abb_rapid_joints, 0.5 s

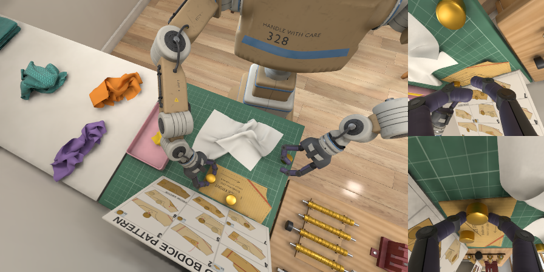R joints 102 19 -125 52 -38 38 -17, 588 -193 803, 17 44 -88, -93 36 0, 28, tips 0 -21 146, 0 24 146. L joints 88 25 -79 97 -61 -17 15, 511 42 869, 42 -49 -77, 76 65 0, 0, tips 0 -1 145, 0 -12 112. Torso joints 385. Base. Camera 674 -141 1522, -32 -15 -94, -24 97 -7
T_ROB_R: MoveAbsJ [102.0,19.0,-125.4,51.8,-38.2,38.2,-17.1], vmax, fine, tool0;
T_ROB_R: g_MoveTo 28.1;
T_ROB_R: Set_thumb [0.0,-20.9,145.6];
T_ROB_R: Set_index [0.0,23.8,146.1];
T_ROB_L: MoveAbsJ [88.5,24.8,-79.4,97.0,-60.5,-17.2,15.1], vmax, fine, tool0;
T_ROB_L: g_MoveTo 0.0;
T_ROB_L: Set_thumb [0.0,-0.5,144.7];
T_ROB_L: Set_index [0.0,-12.1,112.3];
Set_torso [384.7];
Set_base [0.0,0.0,0.0];

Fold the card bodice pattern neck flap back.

T_ROB_R: g_MoveTo 13.1;
T_ROB_R: Set_thumb [0.0,0.5,136.7];
T_ROB_R: Set_index [0.0,-7.4,132.4];
T_ROB_L: MoveAbsJ [86.5,22.1,-79.8,91.2,-59.0,-18.2,17.0], vmax, fine, tool0;
T_ROB_L: Set_thumb [0.0,0.6,145.9];
T_ROB_L: Set_index [0.0,-12.1,108.8];
